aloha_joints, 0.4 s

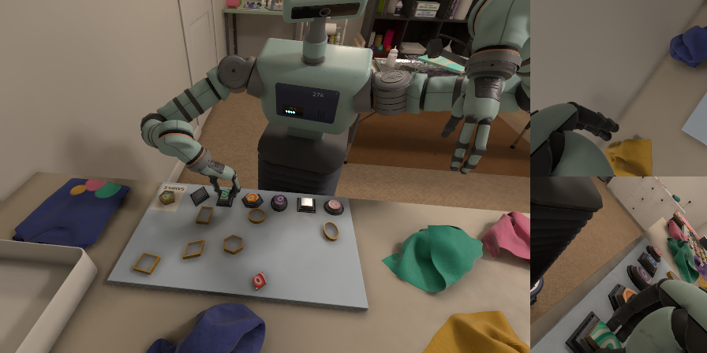R joints 54 55 -22 116 132 -107 -9, 446 -151 38, 0 0 -100, -23 97 0, 17, tips 13 24 105, 18 54 105, 3 53 105. L joints 97 95 -34 117 133 -118 90, 479 291 306, 0 0 -100, -100 0 0, 81, tips 13 10 103, 18 -89 104, 3 -90 105. Torso joints 117. Base. Camera 925 90 560, -73 -20 -66, -28 96 2
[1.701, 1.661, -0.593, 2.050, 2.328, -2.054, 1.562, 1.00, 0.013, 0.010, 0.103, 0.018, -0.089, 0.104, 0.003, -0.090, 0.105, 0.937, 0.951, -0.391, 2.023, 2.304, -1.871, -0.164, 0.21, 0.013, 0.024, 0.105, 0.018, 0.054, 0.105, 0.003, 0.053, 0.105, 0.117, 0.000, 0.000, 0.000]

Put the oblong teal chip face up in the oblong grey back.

[1.702, 1.660, -0.593, 2.050, 2.329, -2.056, 1.563, 1.00, 0.013, 0.010, 0.103, 0.018, -0.089, 0.104, 0.003, -0.090, 0.105, 0.936, 0.951, -0.392, 2.023, 2.302, -1.872, -0.164, 0.21, 0.013, 0.023, 0.105, 0.018, 0.055, 0.105, 0.003, 0.054, 0.105, 0.117, 0.000, 0.000, 0.000]
